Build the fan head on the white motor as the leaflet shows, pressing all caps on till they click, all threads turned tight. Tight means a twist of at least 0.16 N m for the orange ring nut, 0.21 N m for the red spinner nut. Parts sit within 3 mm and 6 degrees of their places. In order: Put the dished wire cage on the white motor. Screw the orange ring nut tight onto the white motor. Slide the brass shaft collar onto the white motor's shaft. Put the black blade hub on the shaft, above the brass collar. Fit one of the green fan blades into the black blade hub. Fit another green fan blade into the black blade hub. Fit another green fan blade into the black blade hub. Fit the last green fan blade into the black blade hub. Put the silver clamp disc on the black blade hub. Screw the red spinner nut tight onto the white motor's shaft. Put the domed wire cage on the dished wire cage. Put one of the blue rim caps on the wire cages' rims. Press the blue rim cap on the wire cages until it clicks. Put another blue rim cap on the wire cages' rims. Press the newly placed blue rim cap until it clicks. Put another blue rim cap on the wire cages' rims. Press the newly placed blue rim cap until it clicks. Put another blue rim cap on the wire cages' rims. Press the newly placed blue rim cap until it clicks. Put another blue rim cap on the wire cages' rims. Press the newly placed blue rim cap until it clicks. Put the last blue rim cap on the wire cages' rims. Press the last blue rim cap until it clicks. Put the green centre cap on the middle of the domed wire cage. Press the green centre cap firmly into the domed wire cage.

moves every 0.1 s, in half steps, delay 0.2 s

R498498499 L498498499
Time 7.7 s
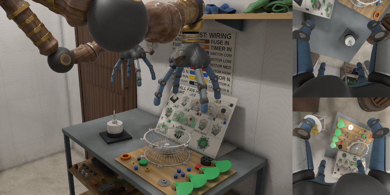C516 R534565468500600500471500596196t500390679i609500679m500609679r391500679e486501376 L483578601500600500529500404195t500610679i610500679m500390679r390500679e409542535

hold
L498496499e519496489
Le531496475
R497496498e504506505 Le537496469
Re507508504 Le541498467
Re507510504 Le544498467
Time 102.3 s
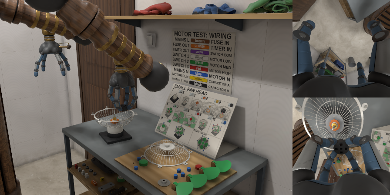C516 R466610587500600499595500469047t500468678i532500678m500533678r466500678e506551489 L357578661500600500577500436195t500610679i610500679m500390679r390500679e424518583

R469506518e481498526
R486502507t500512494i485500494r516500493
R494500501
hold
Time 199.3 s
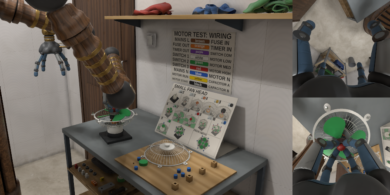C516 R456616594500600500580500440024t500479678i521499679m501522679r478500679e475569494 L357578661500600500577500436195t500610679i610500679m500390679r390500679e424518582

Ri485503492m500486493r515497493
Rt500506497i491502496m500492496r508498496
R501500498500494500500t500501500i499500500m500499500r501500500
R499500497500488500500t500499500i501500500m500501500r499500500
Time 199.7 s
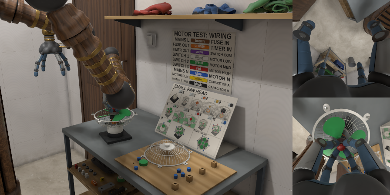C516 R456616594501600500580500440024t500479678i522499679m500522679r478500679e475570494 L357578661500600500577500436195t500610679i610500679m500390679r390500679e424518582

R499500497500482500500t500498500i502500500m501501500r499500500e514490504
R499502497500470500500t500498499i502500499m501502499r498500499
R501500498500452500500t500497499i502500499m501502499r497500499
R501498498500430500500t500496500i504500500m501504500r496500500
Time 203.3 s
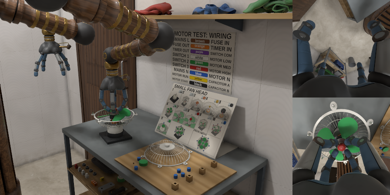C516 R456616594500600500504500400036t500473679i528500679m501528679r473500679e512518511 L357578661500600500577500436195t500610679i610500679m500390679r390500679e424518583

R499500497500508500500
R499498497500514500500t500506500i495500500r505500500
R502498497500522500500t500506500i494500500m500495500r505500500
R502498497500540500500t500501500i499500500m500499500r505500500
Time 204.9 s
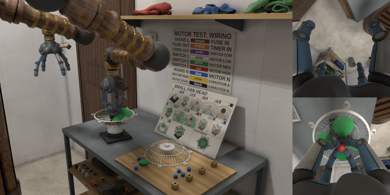C516 R456617594500600500404500528024t500479679i522500679m500523679r479500679e508536504 L357578661500600500577500436195t500610679i610500679m500390679r390500679e424518583

R497498498500600500500e477536492
R497498498501602498500
R498498499501604498500
R498498499502604501500e471538490
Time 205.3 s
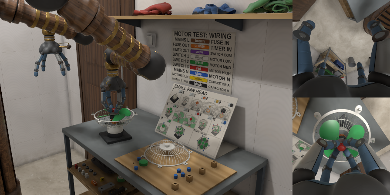C516 R456617594500600499450500587024t500479679i522500679m500523679r479500679e503543501 L357578661500600500577500436195t500610679i610500679m500390679r390500679e424518582

R498498499503604499500
R498498499501604498500
R497498501500604500500i485498492m499486493r514501492e466532497
R498498499503602499500
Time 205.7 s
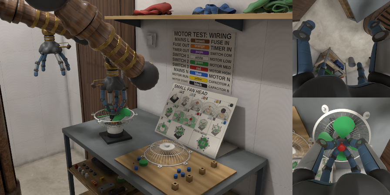C516 R456617594500600500527500596024t500479679i522500679m500523679r479500679e497552498 L357578661500600500577500436195t500610679i610500679m500390679r390500679e424518582

R498498499501604498500
R500498500501608498500e461528498
R500498500501608498500
R500498500501608498500
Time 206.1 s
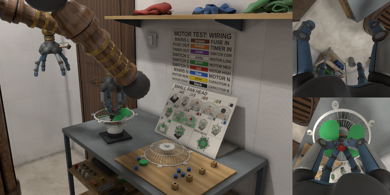C516 R456617594500600499588501548024t500479679i522499679m500523679r479500678e489560496 L357578661500600500577500436195t500610679i610500679m500390679r390500679e424518583

R500498500501608498500e462524499
R501498498501608498500
R501498498501608498500e464518500
R501498498501606498500
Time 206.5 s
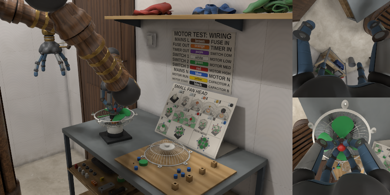C516 R456617594500600499595500468024t500479679i522499679m500523679r479500678e480567495 L357578661500600500577500436195t500610679i610500679m500390679r390500679e424518583

R501498498501586498500
R499498497501556498500
R499498497501528498500
hold
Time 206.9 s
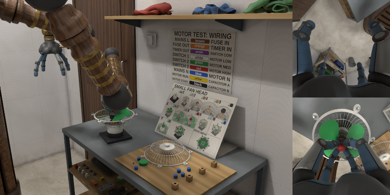C516 R456617594500600500551500414024t500479679i522499679m500523679r479500678e472571494 L357578661500600500577500436195t500610679i610500679m500390679r390500679e424518582

hold
Ri487498493r514501493
R502498497500498500500t500505497i493499497m499493497r507500497
R502498497500494500500t500499500i499500500m500500501r499500500
R501498498500486500500i501500500m500501500e513490506
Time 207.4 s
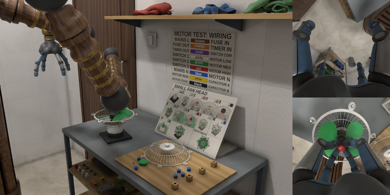C516 R456617594500600500545500411024t500479679i522499679m500523679r479500678e470572494 L357578661500600500577500436195t500610679i610500679m500390679r390500679e424518582

R499498497500478500500t500499500i502500500m500502500r499500500
R499498497500460500500t500498500i502499499m501502499r499501499
R499498497500440500500t500497499i504499499m500503499r497501499
R501498496500420500500t500494500i505500500m500505500r495501500e534482506
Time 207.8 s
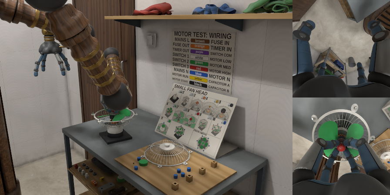C516 R456617594500600500553500415028t500478680i524500679m500525679r477499679e472571494 L357578661500600500577500436195t500610679i610500679m500390679r390500679e424518582

R501498496500404500500t500496499i503500500m500503500r495501500
R502498497500396500500m500501501r498500501
R499498497499394502500m500499500e542470509
R499498497499392502500i500501500
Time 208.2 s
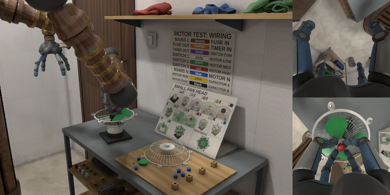C516 R456617594501600500591499459037t500472679i528499679m500529679r472500679e478568494 L357578661500600500577500436195t500610679i610500679m500390679r390500679e424518582

R502498497499392502500e545464511
R499498497499394502500
R501496498500396500500e540462512
R499498497500396500500
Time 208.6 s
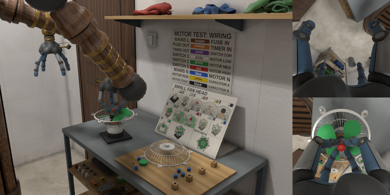C516 R456617594501600500592499539036t500472678i528500679m500528679r472500679e487562496 L357578661500600500577500436195t500610679i610500679m500390679r390500679e424518583

R502498497499396502500
R501498496499398502500e536458514
R501496498499398502500
R501496498499396502500
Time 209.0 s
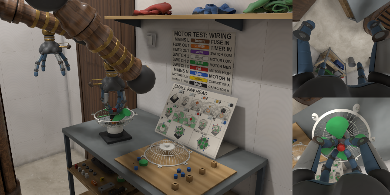C516 R456617594501600500536499593036t500472678i528500679m500528679r472500679e495555498 L357578661500600500577500436195t500610679i610500679m500390679r390500679e424518583

R499498497499396502500e528460516
R499498497500398500500
R499498497500398500500
R501498496499398502500e521456516
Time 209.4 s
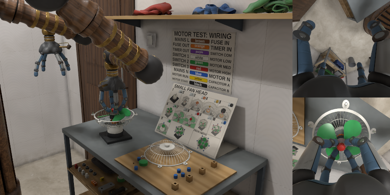C516 R456617594501600500459500591036t500472678i528500679m500528679r472500679e502546501 L357578661500600500577500436195t500610679i610500679m500390679r390500679e424518583

R501498496499400502500
R501496498500400500500
R499498497500400500500e513464516
R499496497500402500500
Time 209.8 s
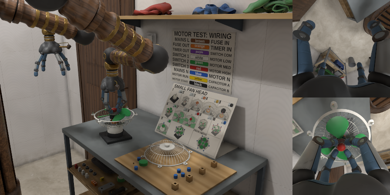C516 R456617594500600500407500537036t500472678i528500679m500528679r472500679e507537504 L357578661500600500577500436195t500610679i610500679m500390679r390500679e424518583

R501498496500402500500
R499498497499402502500e509464516
R499498497500402500500
R499496497500402500500
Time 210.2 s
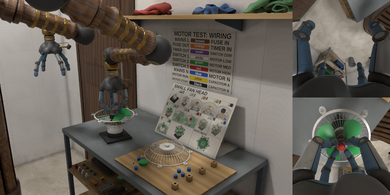C516 R456617594501600500407501463036t500472678i528500679m500528679r472500679e510529506 L357578661500600500577500436195t500610679i610500679m500390679r390500679e424518582

R499498497500402500500e506470513
R501498498500402500500
R501498496500422500500
R501498496499454502500
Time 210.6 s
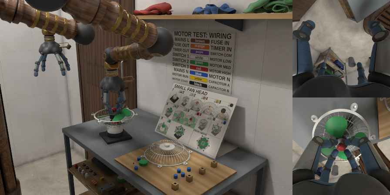C516 R456617594501600500458501409036t500472678i528500679m500528679r472500679e511522510 L357578661500600500577500436195t500610679i610500679m500390679r390500679e424518583

R502498497499478502500
hold
hold
R499498497m500499500r501500500
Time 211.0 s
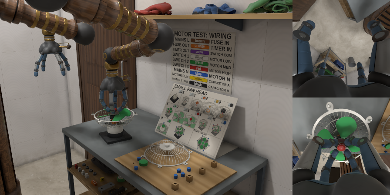C516 R456617594500600500498500400036t500472678i528500679m500528679r472500679e512519511 L357578661500600500577500436195t500610679i610500679m500390679r390500679e424518583

R499498497501504498500t500504501i496500501m500495500r506500500
R499496497501506498500
R499498497502514501500t500505500i495500500m500495500r506500499
R499498497502524501500t500506499i494500499m500494499r507500499e497504501
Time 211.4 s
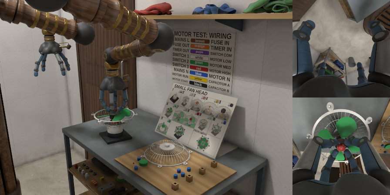C516 R456617594501600500497500400035t500473679i528500679m500527679r473500679e512519511 L357578661500600500577500436195t500610679i610500679m500390679r390500679e424518583

R499498497500540500500t500506499i494500499m500499499r502500499
R499498497500558500500t500501500i498500499m499497499r503500499
R499500497500578500500t500504498i492500496m499491496r508499496
R501500496500592500500t500507495i487500493m499485493r514499493e491530492
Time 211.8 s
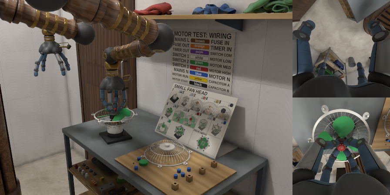C516 R456617594500600500478500402026t500478679i523500680m501524680r478501680e512520510 L357578661500600500577500436195t500610679i610500679m500390679r390500679e424518583

R501498496500596500500t500510494i484500491m499483491r516499491
R499498497500598500500e489530491
R499498497500600500500m499485492r515501492
R499496497501600498500
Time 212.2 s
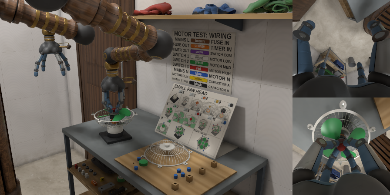C516 R456617594500600500423500436024t500478679i522500679m501522679r479500679e511526508 L357578661500600500577500436195t500610679i610500679m500390679r390500679e424518583

R499498497501598498500e487532491
R499498497500598500500
R499496497500598500500
R499498497500598500500e481534489
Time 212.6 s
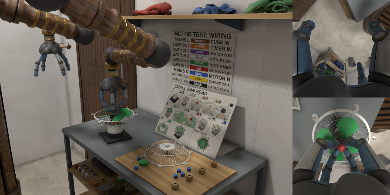C516 R456617594500600500400500506024t500478678i522500679m501522679r479500679e508533505 L357578661500600500577500436195t500610679i610500679m500390679r390500679e424518583

R499498497501600498500
R499498497501602498500
R499498497502602501500m497486492e477536492
R498498499502602501500
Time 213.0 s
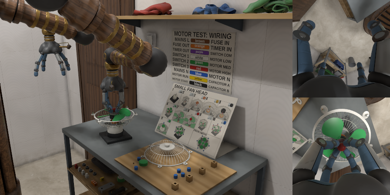C516 R456617594500600500432500573024t500478678i522500679m501522679r479500679e504542502 L357578661500600500577500436195t500610679i610500679m500390679r390500679e424518583

R498498499500604500500
R498496499500604500500e468534493
R498498499501604498500
R498498499501604498500i486501493m498486493
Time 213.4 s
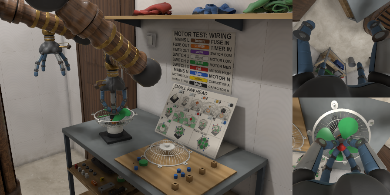C516 R456617594500600500504500600024t500478679i522500679m501522678r479499679e498551499 L357578661500600500577500436195t500610679i610500679m500390679r390500679e424518583

R499496497501602498500e466532494
R498496499501604498500
R498498499501606498500e463528497
R499498497503608499500
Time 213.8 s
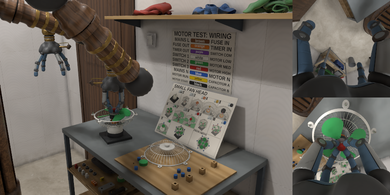C516 R456617594500600500574500568024t500478678i522500678m500522679r479499679e491558497 L357578661500600500577500436195t500610679i610500679m500390679r390500679e424518583

R498496499503610499500
R500496500501610498500e461522501
R499498497501608498500
R499498497501606498500e466516501
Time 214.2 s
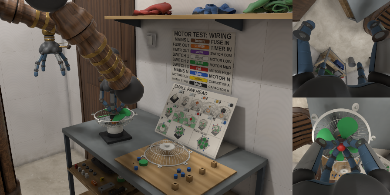C516 R456617594500600500600500492024t500478678i522501678m500522679r479500679e481566495 L357578661500600500577500436195t500610679i610500679m500390679r390500679e424518583

R499496497501604498500
R499498497501586498500
R499498497501556498500
R499498497500528500500
